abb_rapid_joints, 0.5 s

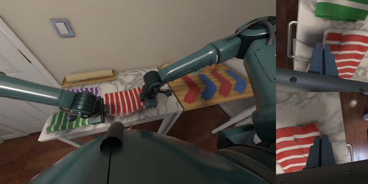R joints 104 33 -123 123 -103 63 1, 380 -122 914, 15 0 -99, -99 0 -15, 2. L joints 105 31 -126 131 -120 64 18, 368 114 914, 32 -1 -95, 95 1 32, 2. Torso joints 428. Base. Head -11 49. Camera 106 -16 1353, 65 -13 -75, -20 -98 0
T_ROB_R: MoveAbsJ [104.1,33.5,-122.7,122.6,-103.2,62.8,1.2], vmax, fine, tool0;
T_ROB_R: g_MoveTo 1.9;
T_ROB_L: MoveAbsJ [104.6,31.5,-125.9,130.8,-119.9,64.2,17.6], vmax, fine, tool0;
T_ROB_L: g_MoveTo 2.0;
Set_torso [427.6];
Set_base [0.0,0.0,0.0];
Set_head [-11.5,48.7];

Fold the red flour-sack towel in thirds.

T_ROB_R: MoveAbsJ [106.3,32.2,-120.0,112.2,-91.4,64.2,-11.8], vmax, fine, tool0;
T_ROB_R: g_MoveTo 2.9;
T_ROB_L: MoveAbsJ [108.2,32.2,-122.3,119.4,-100.4,61.8,-1.9], vmax, fine, tool0;
T_ROB_L: g_MoveTo 3.0;
Set_torso [426.6];
Set_base [0.0,-0.1,0.0];
